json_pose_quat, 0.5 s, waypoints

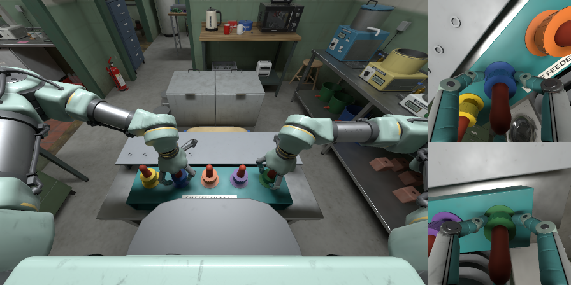R 352 -213 124, 0 0 -100, -60 -80 0, 48, tips 0 -31 146, 28 16 146, -28 17 146. L 352 132 129, 0 0 -100, -27 -96 0, 60, tips 0 38 147, 33 -19 147, -33 -19 146. Base. Head 0 50. Camera 104 -1 620, 64 0 -77, 0 -100 0
{"right": {"position": [0.352, -0.213, 0.124], "rotation": [0.001, 0.948, -0.318, 0.000], "gripper": 0.048, "thumb": [0.000, -0.031, 0.146], "index": [0.028, 0.016, 0.146], "middle": [-0.028, 0.017, 0.146]}, "left": {"position": [0.352, 0.132, 0.129], "rotation": [0.000, -0.990, 0.138, 0.002], "gripper": 0.060, "thumb": [0.000, 0.038, 0.147], "index": [0.033, -0.019, 0.147], "middle": [-0.033, -0.019, 0.146]}, "base": [0.000, 0.000, 0.000], "head": [0.002, 0.873]}

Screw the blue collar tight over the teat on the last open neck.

{"right": {"position": [0.351, -0.212, 0.124], "rotation": [0.000, 0.625, -0.781, -0.001], "gripper": 0.033, "thumb": [0.000, -0.015, 0.140], "index": [0.006, 0.004, 0.136], "middle": [-0.007, 0.004, 0.137]}, "left": {"rotation": [0.000, -0.902, -0.432, 0.001], "gripper": 0.061}}
